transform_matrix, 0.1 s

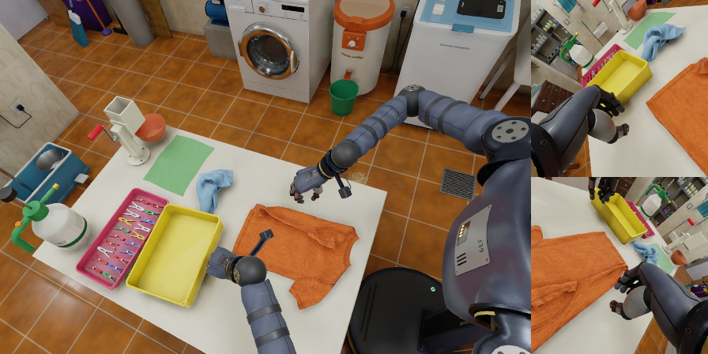R 505 -114 988, 0 0 -100, 90 44 0, 23, tips 15 28 124, 21 66 125, 4 66 125, -12 66 121, -27 68 110. L 648 169 998, 6 0 -100, -98 16 -6, 23, tips 15 -28 124, 21 -66 125, 4 -66 125, -12 -66 121, -27 -68 109. Base. Camera 357 332 1879, 29 -45 -84, -92 -36 -12
right matrix: -0.441 0.897 0.001 0.505 0.897 0.441 0.002 -0.114 0.002 0.002 -1.000 0.988; gripper: 0.023; thumb: 0.015 0.028 0.124; index: 0.021 0.066 0.125; middle: 0.004 0.066 0.125; ring: -0.012 0.066 0.121; little: -0.027 0.068 0.110
left matrix: -0.164 -0.985 0.055 0.648 -0.986 0.164 -0.004 0.169 -0.005 -0.055 -0.998 0.998; gripper: 0.023; thumb: 0.015 -0.028 0.124; index: 0.021 -0.066 0.125; middle: 0.004 -0.066 0.125; ring: -0.012 -0.066 0.121; little: -0.027 -0.068 0.109
base: 0.000 0.000 0.000

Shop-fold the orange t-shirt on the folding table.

right matrix: -0.441 0.897 0.001 0.505 0.897 0.441 0.002 -0.114 0.002 0.001 -1.000 0.988; middle: 0.004 0.067 0.125; little: -0.027 0.069 0.110
left matrix: -0.172 -0.985 0.005 0.640 -0.985 0.172 -0.002 0.169 0.001 -0.005 -1.000 0.993; gripper: 0.024; thumb: 0.015 -0.027 0.124; middle: 0.004 -0.067 0.125; ring: -0.013 -0.066 0.121
